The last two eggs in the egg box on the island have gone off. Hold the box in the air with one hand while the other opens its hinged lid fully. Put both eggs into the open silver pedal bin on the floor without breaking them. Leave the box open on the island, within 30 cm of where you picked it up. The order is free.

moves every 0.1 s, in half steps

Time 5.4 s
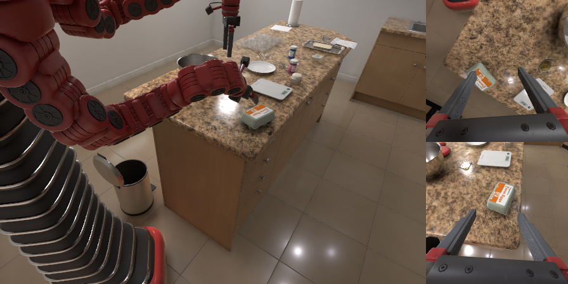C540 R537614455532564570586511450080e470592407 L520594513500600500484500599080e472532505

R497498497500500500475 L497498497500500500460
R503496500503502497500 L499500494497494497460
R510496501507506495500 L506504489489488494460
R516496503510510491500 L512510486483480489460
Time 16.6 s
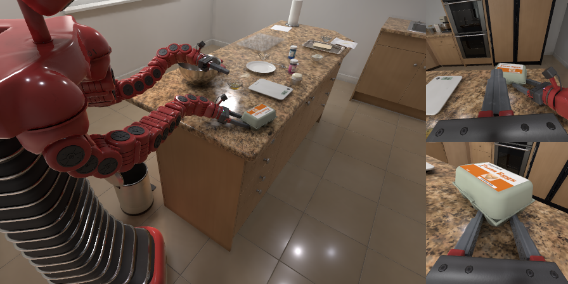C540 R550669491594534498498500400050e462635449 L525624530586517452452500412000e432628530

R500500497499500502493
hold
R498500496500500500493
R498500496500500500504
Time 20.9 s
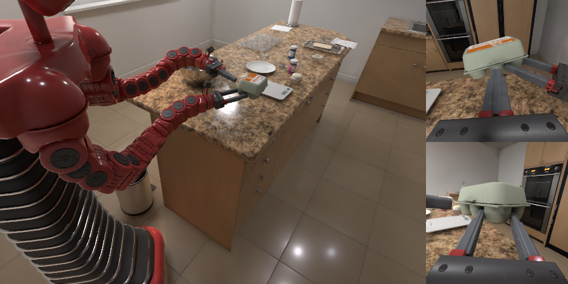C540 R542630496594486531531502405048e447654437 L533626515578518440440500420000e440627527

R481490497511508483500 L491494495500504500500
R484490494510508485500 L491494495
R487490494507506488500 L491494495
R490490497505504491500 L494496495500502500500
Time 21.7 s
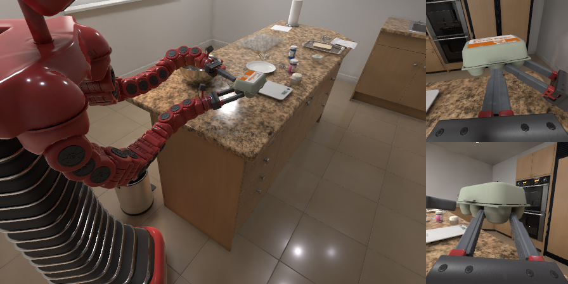C540 R538629496593473524526506404048e447658439 L531625514577518438437500422000e440627528

L509500486
L522502477
L529502472
L526500475e524510481
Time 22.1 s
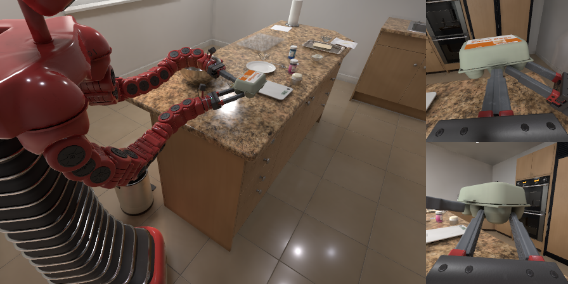C540 R538628496593473524526506404048e447658439 L535626511577518438437500422000e442627527

L514498483e519510490
L506496489
L501488496
L499478494e506494499
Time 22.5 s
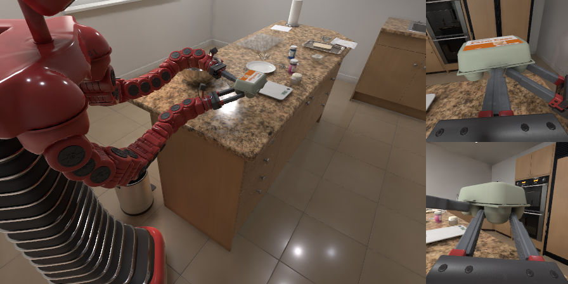C540 R539628496593473523525506403048e447658439 L536625510577518438437500422000e444628526

L502466494e510488503
L504456493e509478505
L512448489e509462508
R497496497501498498500 L520442483502500501500
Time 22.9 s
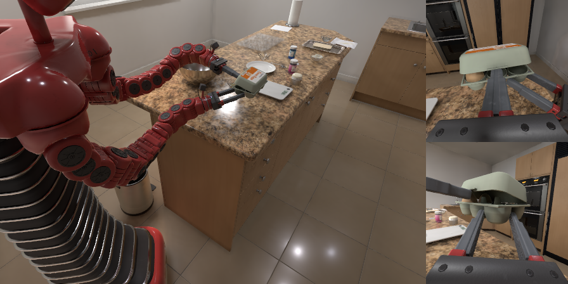C540 R539629496594473523526506404048e447658439 L537618509577518438437500422000e445624526

L532440477
R496494499 L542440468503500505500
L555442460505500507500
L565444453506500508500
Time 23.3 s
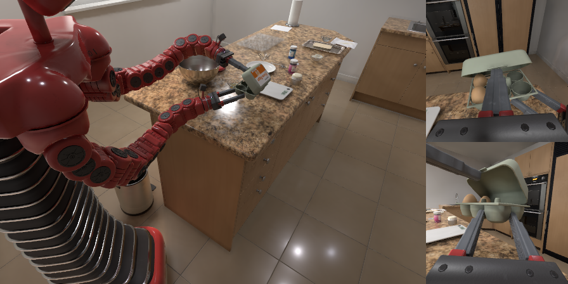C540 R539629495594474522525507403048e447658439 L543610506577520439438499422000e449613527

L573454446508500509500
L579466446508500509500
Re503502503 L581478450508500509500e577440470
L581490450509500508500e581466466
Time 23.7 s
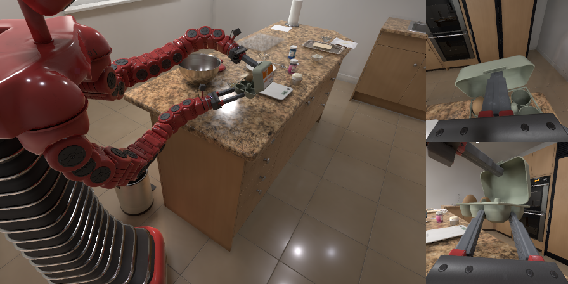C540 R538628496593473524527506404048e447658439 L558604497575528440437499422000e460600523

Re506494499 L574508452508498509500e580482460
L567520454508498509500e572492461
Re503504503 L556532461508498509500e562500463
Re505504504 L547532469508498509500e552496468
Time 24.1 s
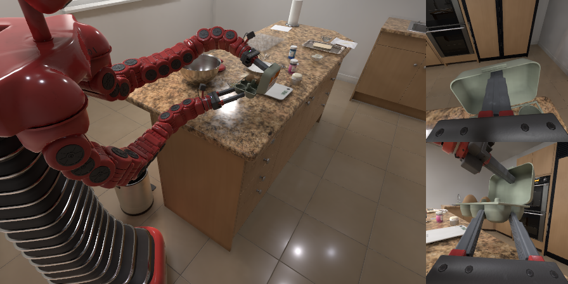C540 R538629496593473524527506404047e447657438 L569608491573534441437499422000e472598517

L528526479
L513510487
hold
hold
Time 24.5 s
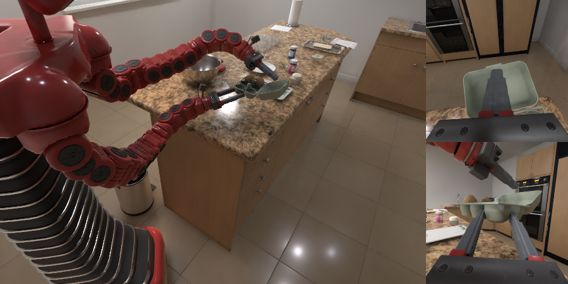C540 R538628496593473524526506404047e447658439 L572610489573537442438499422000e476598515

hold
R496508515497496503500 L491488505502498504500e500496503
R494522532495492506500 L481478513504494508500e496490505
R492536550492486509500 L474472522507490511500e486482507
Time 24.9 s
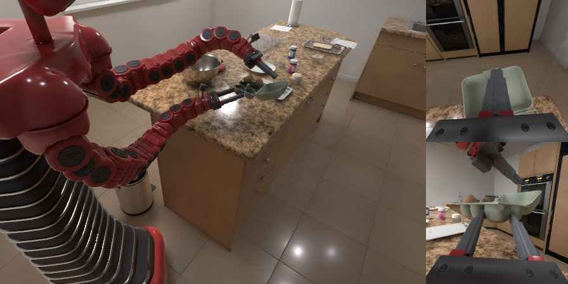C540 R538631499593476527529505404047e447658439 L571609490573540444439499420000e476597515

R493544562490484512500 L469478531507488514540e485480508
R490556575489480517500 L470496543506486515540e484482513
R487566581486478520500 L472516549506486518540e484488516
R488570573485480524500 L474534556507486519540
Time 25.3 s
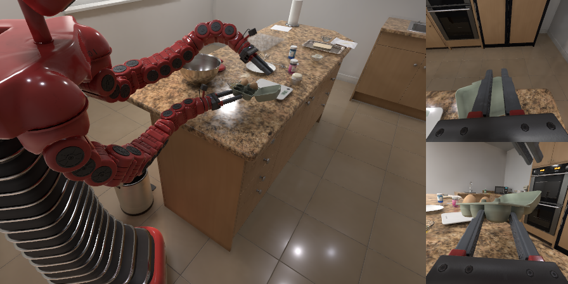C540 R537641512592487538538501408047e450655441 L566609498573548451446497416023e472595517

R490572559484482526500e529462506 L474542559507484519536e491502511
R492572535485488527500e526472503 L474548562507484519500e497514510
R494562516487494525500e524472499 L476546560507484519500
R496550505489498522500e520470498 L474544562509484520500
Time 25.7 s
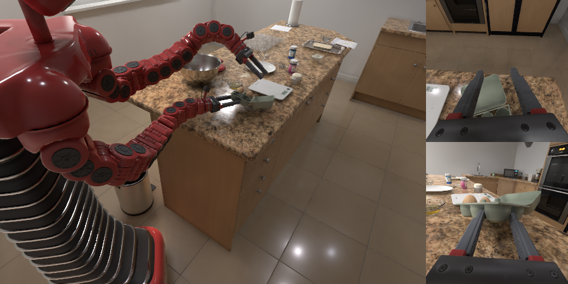C540 R536653518590504544544500410047e454649442 L563617509571558460455494411052e471596519

R496544499491498521500e520474498 L473546561509484520500
R497540497492500519500 L473544564509484520500
R498544496491500521500 L474546562507484519500
R501550498488500524500 L476548563507482519500
